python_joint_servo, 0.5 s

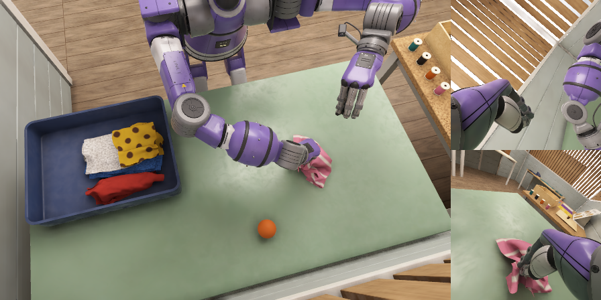R joints 115 2 -104 66 -55 51 122, 479 162 74, 0 0 -100, -31 95 0, 0, tips 15 40 125, 24 49 125, 4 51 125, -13 47 122. L joints 123 78 -63 126 88 -47 7, 493 185 407, 54 -20 -82, -55 65 -53, 0, tips 12 -44 122, 23 -48 125, 4 -51 126, -13 -51 122. Torso joints 406. Base. Camera 766 -178 1040, -36 10 -93, 24 97 1
right.servo_j([2.002, 0.027, -1.824, 1.159, -0.968, 0.894, 2.128])
right.gripper.move(0.000)
right.move_thumb(0.015, 0.040, 0.125)
right.move_index(0.024, 0.049, 0.125)
right.move_middle(0.004, 0.051, 0.125)
right.move_ring(-0.013, 0.047, 0.122)
left.servo_j([2.142, 1.356, -1.105, 2.195, 1.539, -0.818, 0.120])
left.gripper.move(0.000)
left.move_thumb(0.012, -0.044, 0.122)
left.move_index(0.023, -0.048, 0.125)
left.move_middle(0.004, -0.051, 0.126)
left.move_ring(-0.013, -0.051, 0.122)
torso.move(0.406)
base.move(0.000, 0.000, 0.000)

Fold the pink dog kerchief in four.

right.servo_j([2.005, 0.027, -1.821, 1.157, -0.964, 0.900, 2.127])
right.move_thumb(0.018, 0.070, 0.112)
right.move_index(0.019, 0.034, 0.119)
right.move_middle(0.005, 0.043, 0.121)
left.move_index(0.023, -0.049, 0.125)
left.move_middle(0.003, -0.050, 0.125)
